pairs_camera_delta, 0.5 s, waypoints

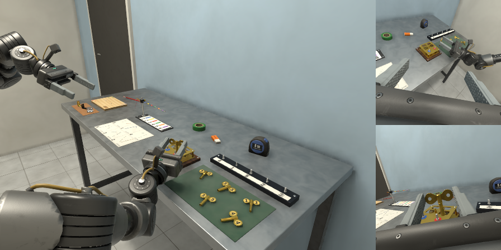R -41 60 797, 37 -56 74, 93 15 -35, 54. L -356 -117 816, 88 47 2, -18 37 -91, 110. Camera 470, 0 -92 -39

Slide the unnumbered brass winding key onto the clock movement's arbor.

R: position x=-2 y=-3 z=+8 grip=-14 | L: position x=+0 y=+0 z=+0
